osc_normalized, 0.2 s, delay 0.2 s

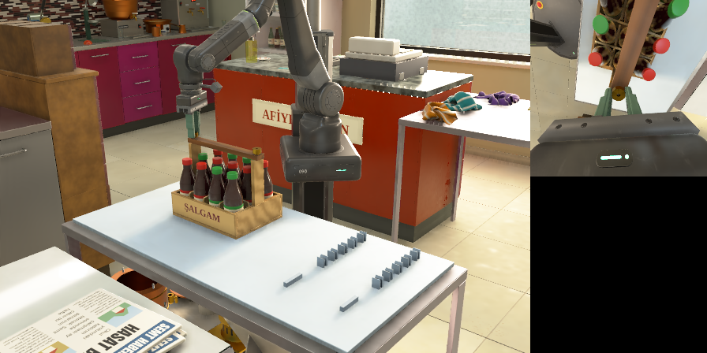R 292 -417 253, 0 0 -100, 92 -39 0, 23. Base. Camera 1999 -257 724, -94 3 -34, 4 100 -2

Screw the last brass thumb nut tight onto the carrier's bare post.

[0.000, 0.000, 0.000, 0.000, 0.001, -0.640, 0.69, 0.000, 0.000, 0.000]
